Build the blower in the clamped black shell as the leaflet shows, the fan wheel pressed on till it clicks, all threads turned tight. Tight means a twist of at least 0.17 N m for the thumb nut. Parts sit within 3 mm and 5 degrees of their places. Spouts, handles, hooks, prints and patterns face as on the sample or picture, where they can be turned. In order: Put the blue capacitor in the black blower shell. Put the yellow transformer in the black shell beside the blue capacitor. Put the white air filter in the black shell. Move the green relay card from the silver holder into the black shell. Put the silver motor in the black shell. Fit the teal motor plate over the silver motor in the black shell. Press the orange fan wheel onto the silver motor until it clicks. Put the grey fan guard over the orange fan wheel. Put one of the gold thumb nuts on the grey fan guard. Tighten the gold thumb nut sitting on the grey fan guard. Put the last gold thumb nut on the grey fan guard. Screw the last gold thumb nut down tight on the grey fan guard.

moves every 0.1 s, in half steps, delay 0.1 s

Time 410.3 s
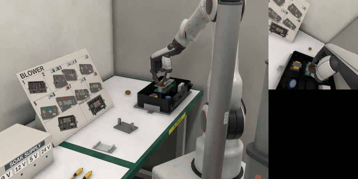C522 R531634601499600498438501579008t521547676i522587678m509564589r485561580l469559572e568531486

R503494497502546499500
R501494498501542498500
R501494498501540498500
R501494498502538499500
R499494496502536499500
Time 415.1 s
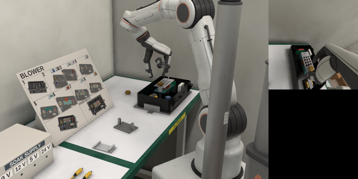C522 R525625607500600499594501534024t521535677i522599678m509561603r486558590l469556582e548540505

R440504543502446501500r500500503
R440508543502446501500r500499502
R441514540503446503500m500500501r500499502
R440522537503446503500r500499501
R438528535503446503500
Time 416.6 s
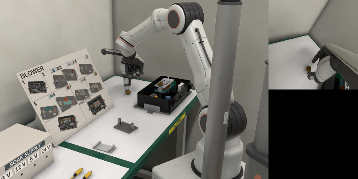C522 R492649628500600499516501599024t521535677i522599678m509561605r486557594l470556584e543546513

hold
hold
hold
R502498501
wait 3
R501516498500498500500
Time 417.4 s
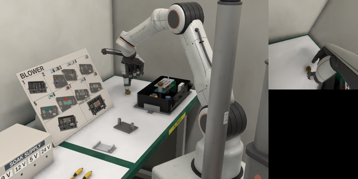C522 R492649628500600499516501599024t521535677i522599678m509561605r486557594l470556584e543546514

R501534496
R503536497
R501524498
R501514498
hold
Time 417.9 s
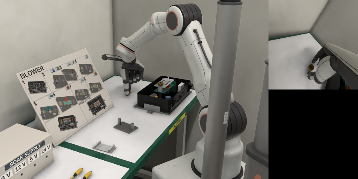C522 R492656628500600499515501599024t521535677i522599678m509561605r486557594l470556584e541547515

hold
R502498499t500504500i499498500
Rt500506500i499495500
hold
Rt500505500i500494500
Rt500505500i500494500
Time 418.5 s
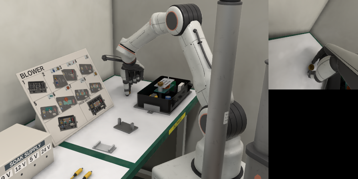C522 R492656628500600499515501599016t521541677i521594678m509561605r486557594l470556584e542547515

Ri501494500
Rt500505500i501494500
Rt500505500i501493500
Rt500503499i500496499
Rt500507497i501492497m500500497r500500497l500500498
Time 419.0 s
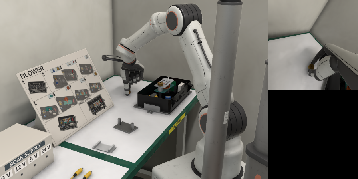C522 R492656628500600499515501599009t522545677i522589679m509562605r486557594l470556584e542547515

Rt501512496i502488496m500499495r500500496l501500496
Rt501513496m500500495r500500496
R501496498i502488497m500500495r500500496l501501496
R501484498m500500495r500500496l501501496
R502468499500496500500i501487496m500500496r500501496
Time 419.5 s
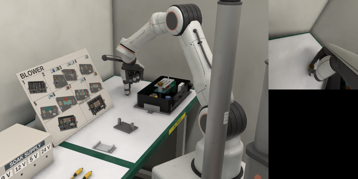C522 R492655627500600499515501599008t522546676i523588678m509562598r486557587l470557578e542547515

R510442501500484500500m500500496r500501496l500501497
R520426502500470500500m500500496r500501496l500501497
R532426503500464500500
R543436502500462500500m500501496r499501497l500501497
R547448503499462502500
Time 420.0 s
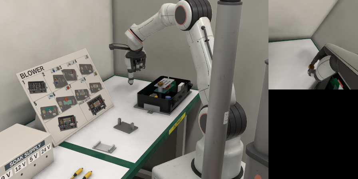C522 R498639628501600499488501599008t522546676i522588678m509562592r486558582l470558574e550541509

R549454501499462502500t500512497m500501497r499502498l500501498
R549464501500464500500
R548468499500464500500
R551472498498464501500m500501500r500502499
R552474498498464501500
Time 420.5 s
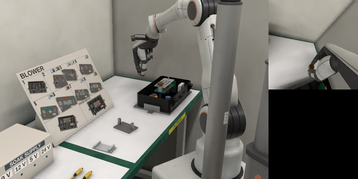C522 R511629628501600499454501589008t522546676i522588678m510563589r486560580l469559572e559538506

R557478497498460501500
R559478496498456501500
R564480493498454501500
R569484492498452501500
R572488489498448501500
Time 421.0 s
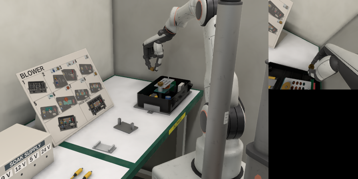C522 R527623627500600500421500562009t522546676i522588678m510564589r486561579l469559572e566539510

R570494486498448501500
R566504485498450499500
R553518488496458499500
R538526490496470501500
R519530493496486499500
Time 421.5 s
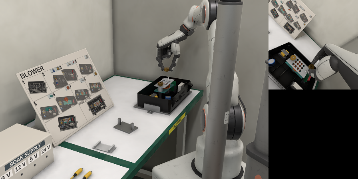C522 R542625625499600501403499525009t522546676i522588678m510564589r486561579l469559572e572545520

R505524495
hold
R499502496498500499500
hold
R501498498
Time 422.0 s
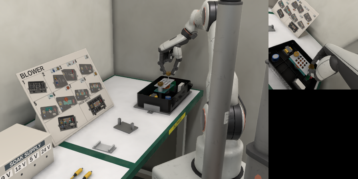C522 R543629624500600499403500523009t522546676i522588678m510564589r486561579l469559572e572546521

R501498498
R502504499
R502508499
R501508496
R501508496502500501500
R501508498
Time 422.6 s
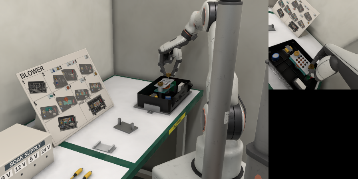C522 R543631624500600499403500523009t522546676i522588678m510564589r486561579l469559572e572546521

R501508498
R501510498
R501508498t499512497
hold
R501498498
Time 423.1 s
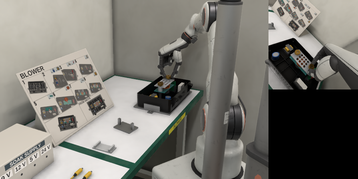C522 R543633624500600500403500523009t522546676i522588678m510564589r486561579l469559572e572546522

hold
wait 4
R502498499500522500500
R502498499500544500500
R501498496502552501500
R501498496502550501500
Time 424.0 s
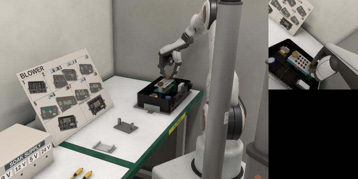C522 R543634624499600499412500547009t521546676i522588678m510564589r486561579l469559572e571542515

R501498498502530501500
R501498498
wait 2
Rt500506498i501494498
Rt500501500i500500501
R501498498500502500500t500499500i500501500
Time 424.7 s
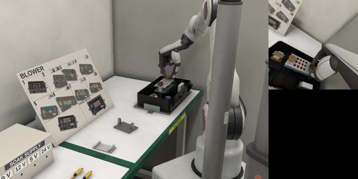C522 R543634624499600500419499559010t521545676i522589678m510564589r486561579l469559572e571539511

Rt500498500i500501500
R501500498t500498500i500502499
Rt500497500i500502500
Rt500492500i499508500m500498504r500498505l501498505
Ri499506500m500497506l500498505
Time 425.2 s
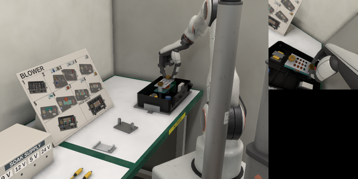C522 R543634624499600500419499559017t521541677i522593678m510563590r486560581l469559573e571539511

Ri500504500m499499510r500496506l501498508
Rm499500506r500498507l501499506
Rm500500503r500499506l500500504
R499500496m500500503r500501505l500500502
Rt501500500m500500503r500500503l500500502
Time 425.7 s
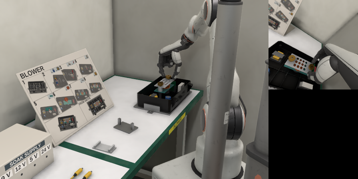C522 R543634624499600500419499559023t521536677i522598678m509561599r486557591l469557582e571539510

Rm500500503r500500503
Rm500500503l501499502
R501498498498500499500m500500503
Rm500501503
hold
hold
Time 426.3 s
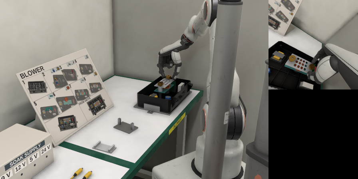C522 R543634624499600499419500559023t521536677i522598678m509561604r486557594l470556584e571539511

hold
hold
R499498498
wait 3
R480498497
R460498495
R457498498
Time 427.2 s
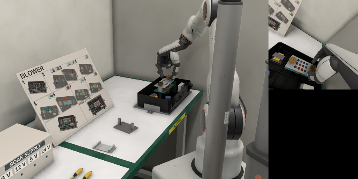C522 R537634623499600498419500559024t522534677i522598678m509562605r486557594l470556584e569539511

R465498505
R473498515
R480498526t499503500
R493498531t498504500
R507498533t495504499
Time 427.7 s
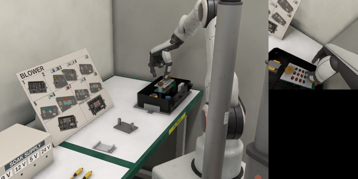C522 R532634629499600498420501560020t527538677i522598678m509562605r486557594l470556584e567542515

R522498527t493501499
R532500519502498501500t492498500
R538500506t493494501
R540502492t495491502
R531500478t498489502
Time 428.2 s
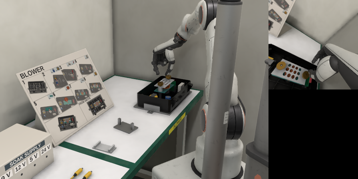C522 R539634632499600499419500559017t517541676i522598678m509562605r486557594l470556584e569543518

R523500471t501490501
R507498467t503494501
R495498467t504499500
R483498472t503503500
R475498478
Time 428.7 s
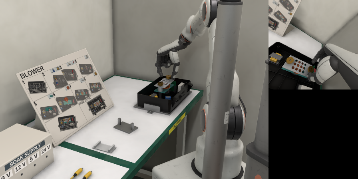C522 R540634624499600499419500559026t520532677i522598678m509562605r486557594l470556584e570540511

R469496491t502504500
R468496503t502505499
R475498516t501505499
R483500524
R493498531t498504499
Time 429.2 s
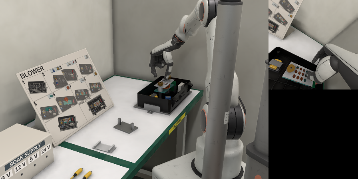C522 R532634626499600498419500559023t525536677i522598678m509562605r486557594l470556584e567541513

R505498533t496503500
R522498527t494501500
R533500517t494498500
R538500506t494494501
R537502494t496491501
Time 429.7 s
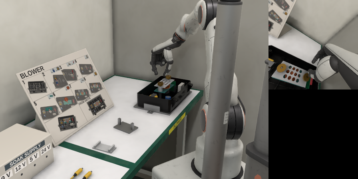C522 R537634633499600499419500559014t520545675i522598678m509562605r486557594l470556584e569544518

R531502479t498489502
R523500469t501489502
R510498465t503492501
R495498465t504496501
R483498472t503502500
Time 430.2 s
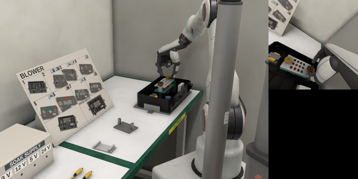C522 R541634626499600499419500559028t519531677i522598678m509562605r486557594l470556584e570540512

R474498480t502504500
R469496491
R468498502t501505499
R473500515t500505499
R482500526t499505499
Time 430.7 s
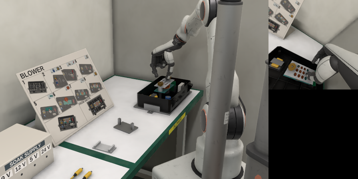C522 R532634625499600498419500559024t524534677i522598678m509562605r486557594l470556584e568540512

R495498532t498505499
R508498531t496504499
R523498529t493502500
R532500519t494497500
R536500504t494494501
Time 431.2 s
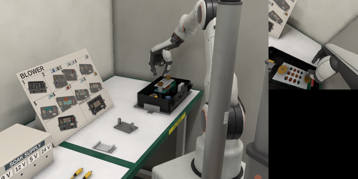C522 R535634632499600499419500559015t522544675i522598678m509562605r486557594l470556584e568544518

R538500492t496492501
R531500479t499489502
R523500469t502490502
R518498459t503493501
R512498456t504496501
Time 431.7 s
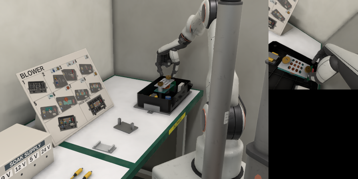C522 R542634627499600499419500559026t519533677i522598678m509562605r486557594l470556584e570541513

R508498471t503501500
R503498490t502503500
Rt501504500
Rt500503500
R497498497
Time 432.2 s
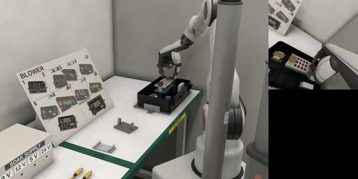C522 R543634623499600499419500559023t521535677i522598678m509562605r486557594l470556584e571539510

R480498497
R461498497
R458498501
R463498504
R473498515t500504499
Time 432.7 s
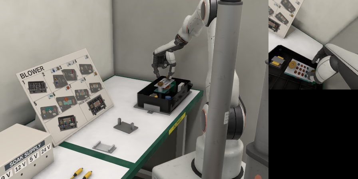C522 R534634624499600498419501559026t522533678i522598678m509562605r486557594l470556584e568540511

R482498526
R495498532t498504499
R508498531t496503499
R522498527t492502499
R532498519t492498500
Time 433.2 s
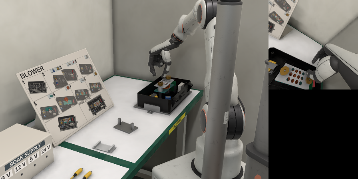C522 R534634632499600498419500559016t523543675i522598678m509562605r486557594l470556584e567543517

R538498506t493494501
R539500494t496491501
R531500479t499490502
R523500471t501491501
R507498467t503494501
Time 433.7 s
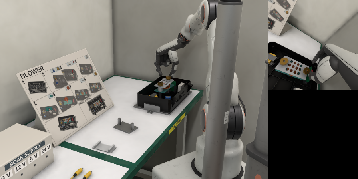C522 R541634628499600499419500559025t517533676i522598678m509562605r486557594l470556584e570542515

R495496465t504497501
R483498470t503502500
R474498480t503504500
R469498493
R470498504t501504500
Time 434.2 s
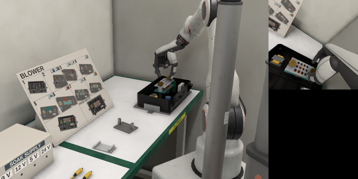C522 R536634623499600499419500559026t522532677i522598678m509562605r486557594l470556584e569539510

R473498515t500505500
R483498524t499505499
R496498530t498505499
R507498533t496503499
R521498529t493501499
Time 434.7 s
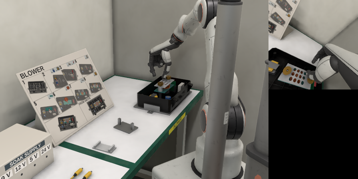C522 R532634630499600498419501559019t526540676i522598678m509562605r486557594l470556584e567543516

R530498519t492498500
R538498506t494495501
R537500494t496492501
R531500479t499491501
R523500469t501491501
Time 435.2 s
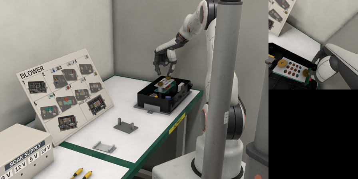C522 R540634631499600499419500559020t516538676i522598678m509562605r486557594l470556584e570543517

R518498459t503493501
R513498454t504496501
R509498469t503501501
Rt502503500
Rt501504500
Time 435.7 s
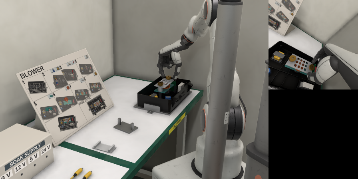C522 R543634623499600499419500559025t521534677i522598678m509562605r486557594l470556584e571539510

hold
R497498497
R479498492
R461498489
R455498496
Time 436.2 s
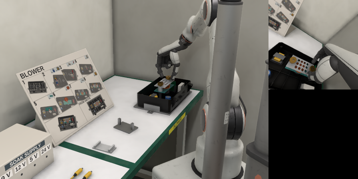C522 R538634622499600499419500559023t521536677i522598678m509562605r486557594l470556584e569539510

R461496506
R469498521
R479498530
R492500535
R506498537
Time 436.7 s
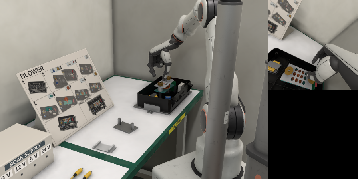C522 R531634628500600498419501559022t524536677i522598678m509562605r486557594l470556584e567542515

R525498530
R536498520t496498500
R542500507t496496500
R542500491t497494500
R536498475t499493501
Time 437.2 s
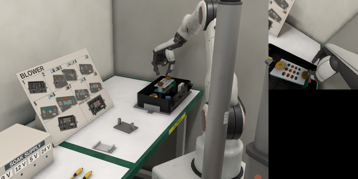C522 R539634633499600499419500559020t519539676i522598678m509562605r486557594l470556584e569544519

R527498464
R514498458t502498501
R506498456t502501500
R502498469t502502500
hold
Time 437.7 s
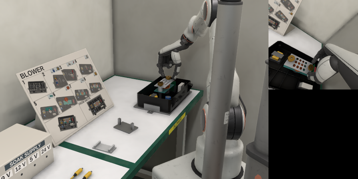C522 R543634623499600500419499559024t521534677i522598678m509562605r486557594l470556584e571539510

hold
hold
R501498498t500504500i500497500
Rt500506500i500494500
Rt500506500
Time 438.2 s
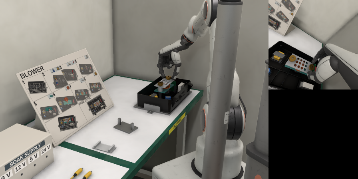C522 R543634623499600499419500559019t521539677i522595678m509562605r486557594l470556584e571539511

Rt500505500i500494500
Rt500505500i500494500
Rt500505500i500494500
Rt500505500i500499500
Rt500505498i501493498r500500499
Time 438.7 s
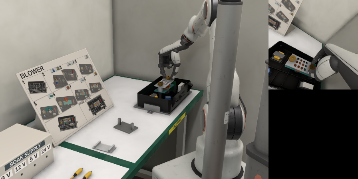C522 R543634623499600499419500559010t522545677i522590679m509562605r486557594l470556584e570539511

Rt501515495i502483494m500500497r500500496l500501497
Rt502524492i504474491m500499495l501500496
Rt502526491i504473490r500500496l501501496
Rm500500495r500500496l501501496
Rm500500495r500500496
Rr500501496l500501497
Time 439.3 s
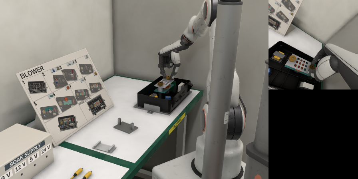C522 R543634623499600499419500559007t522546676i522587678m509562599r486557588l470557579e570539511

Rm500500496r500501496l500501497
R501496498500504500500m500500496r499501496l500501497
R501496498500522500500
R501496498500542500500m500501496r499501497l500501497
R501496498502550501500
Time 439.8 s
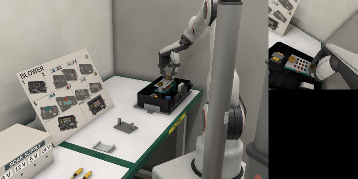C522 R543634623499600498430500572007t520547676i522587678m510562592r486558582l469559574e570537507

R501496498502552499500
R501496498501550498500t505525492m500501498r500502499
R501496498501546498500
R501496498501542498500
R499494498501540498500r500502499
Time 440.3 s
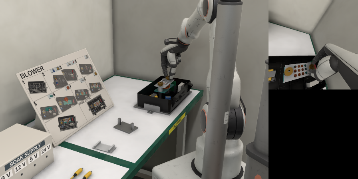C522 R543635623498600498466501594008t520547676i522587678m510564589r486560580l469559572e567534498

R499494498501540498500
R499496498501540498500
R499496498501540498500
R499494498501542498500
R499494498499546498500
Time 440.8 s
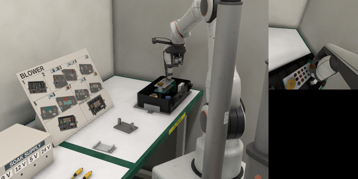C522 R543635623498600499504501600007t519547676i522587678m510564589r486561579l469559572e564534496

R499496498499548498500
R501496498499552498500t507524492
R501494498499554498500
R501494498499552498500
R501496498499554498500
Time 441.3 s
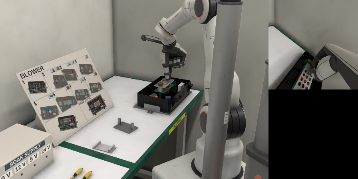C522 R543634624498600499550501587007t519547676i522587678m510564589r486561579l469559572e560536501

R501496498499554498500t508524492i504475491
R501496496498554499500
R501498496498554499500
R501498496496554499500
R501498498496554499500t509525491
